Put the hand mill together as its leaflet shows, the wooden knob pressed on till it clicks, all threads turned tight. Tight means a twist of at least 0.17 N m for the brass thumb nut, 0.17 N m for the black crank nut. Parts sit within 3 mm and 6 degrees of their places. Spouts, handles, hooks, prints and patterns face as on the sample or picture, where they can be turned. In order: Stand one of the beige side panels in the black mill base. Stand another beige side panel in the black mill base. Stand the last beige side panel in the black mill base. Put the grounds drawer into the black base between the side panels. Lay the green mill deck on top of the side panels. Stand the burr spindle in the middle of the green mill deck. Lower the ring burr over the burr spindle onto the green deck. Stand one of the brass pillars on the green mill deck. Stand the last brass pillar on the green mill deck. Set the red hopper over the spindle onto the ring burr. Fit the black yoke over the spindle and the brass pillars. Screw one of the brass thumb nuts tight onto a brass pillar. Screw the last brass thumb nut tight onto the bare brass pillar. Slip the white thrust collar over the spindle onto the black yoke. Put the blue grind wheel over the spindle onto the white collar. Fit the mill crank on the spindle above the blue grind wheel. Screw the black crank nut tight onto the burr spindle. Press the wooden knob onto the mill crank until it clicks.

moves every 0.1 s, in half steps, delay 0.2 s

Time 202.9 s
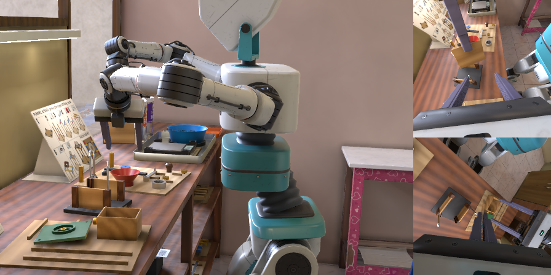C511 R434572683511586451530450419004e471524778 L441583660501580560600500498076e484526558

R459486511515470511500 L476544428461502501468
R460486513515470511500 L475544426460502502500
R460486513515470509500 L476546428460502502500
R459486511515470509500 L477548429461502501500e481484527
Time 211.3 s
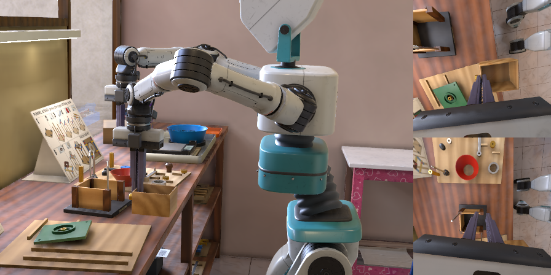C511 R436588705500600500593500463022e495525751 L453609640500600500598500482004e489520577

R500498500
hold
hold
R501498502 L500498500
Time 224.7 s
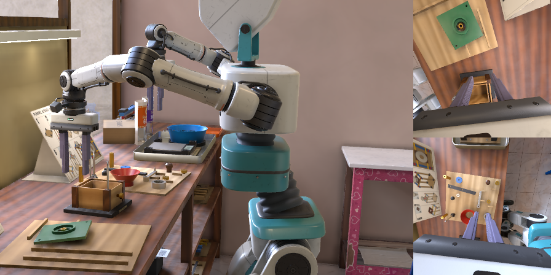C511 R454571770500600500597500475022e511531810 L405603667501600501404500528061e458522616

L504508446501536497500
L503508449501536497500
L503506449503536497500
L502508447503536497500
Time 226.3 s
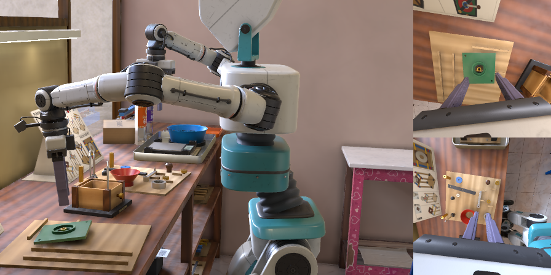C511 R454571770500600500597500475022e511531810 L408612622511599501482501598079e463529584

L499536498500510500500
L500516500
L500504500
hold
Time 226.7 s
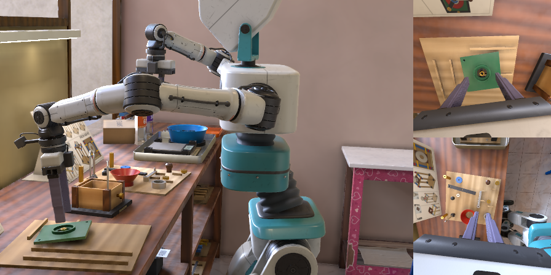C511 R454571770500600500597500475022e511531810 L408622620512599500494501600079e462535584

hold
L500510500
L500522500
L500532500e495506509
L500532500e493510509
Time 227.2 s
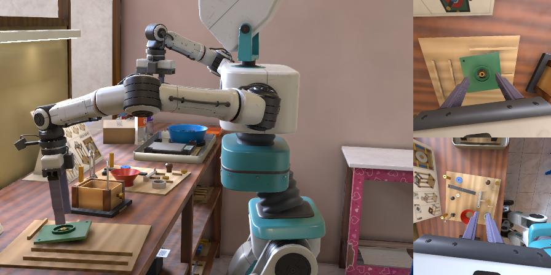C511 R454571770500600500597500475022e511531810 L408623620512599500493501600079e462536584

L498526501
L500520500
L500510500
hold
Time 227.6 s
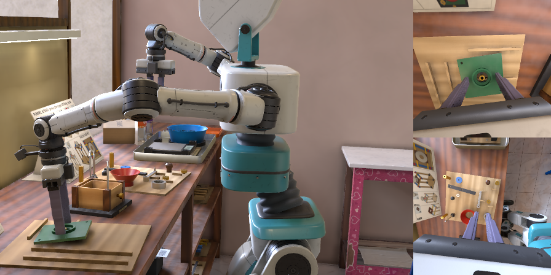C511 R454571770500600500597500475022e511531810 L408630620512599500493501600079e461538585

hold
L500500500499500498468
hold
hold
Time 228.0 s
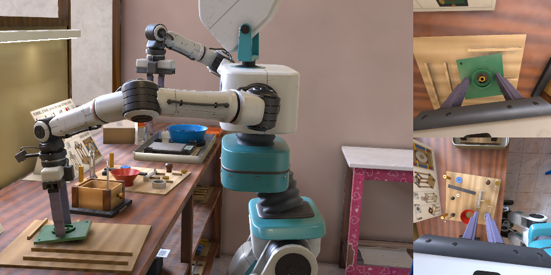C511 R454571770500600500597500475022e511531810 L408630620512599500493501600079e461539585

hold
hold
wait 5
L500484500
L500462500501496502500
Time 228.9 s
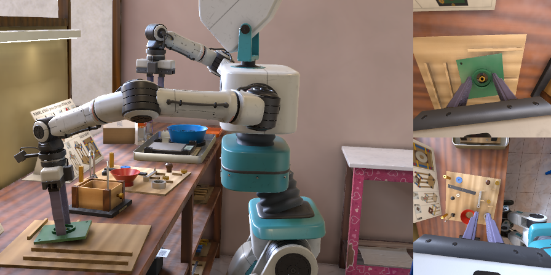C511 R454571770500600500597500475022e511531810 L408630620513599499493502600061e461539586

L498432501501492502500
L499408503498488501500
L502400514498482501500
L505404533499476503500
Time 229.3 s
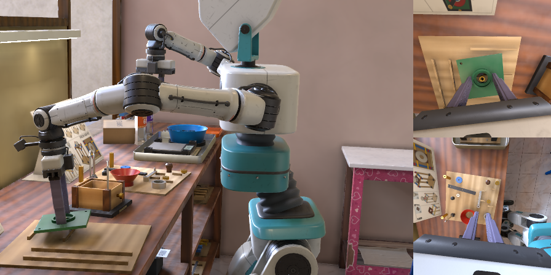C511 R454571770500600500597500475022e511531810 L407620620512599500489501599061e462535584

L510424554499468503500
L512446571499464503500
L514460579499464503500
L512462582499464503500e495468541
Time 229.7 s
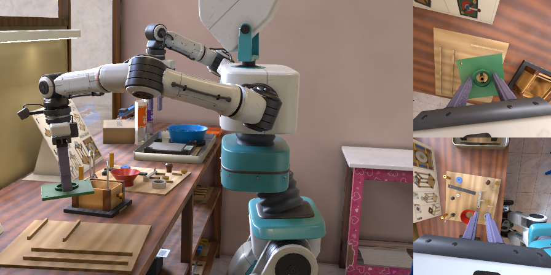C511 R454571770500600500597500475022e511531810 L409602629510599501469502595061e464525586

L515466583497462503500e496466547
L514466581497462503500
L514466581499462503500
L514464581499462503500
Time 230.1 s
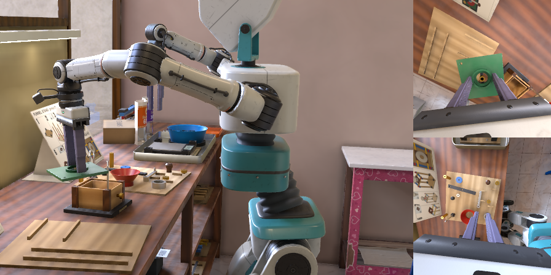C511 R454571770500600500597500475022e511531810 L412595647507600501443503582061e463518595

L512464582498462505500
L514464581500464504500
L514464579499464503500
L514466579499462503500
